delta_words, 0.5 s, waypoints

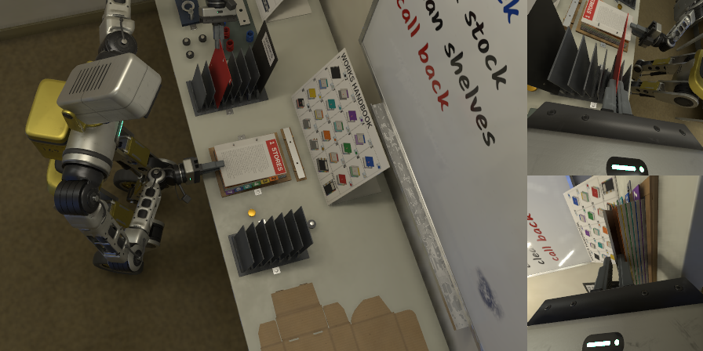R -26 1856 716, 96 5 27, -5 100 -2, 12. L -38 1700 1074, 6 68 -73, -94 -21 -26, 1. Base. Camera 1916, 6 94 35, 100 -6 0

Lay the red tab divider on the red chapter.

R left 13 up 2 near 15 tipright 1 close 1 L right 10 up 29 near 14 tipaway 0 close 1 B500500500
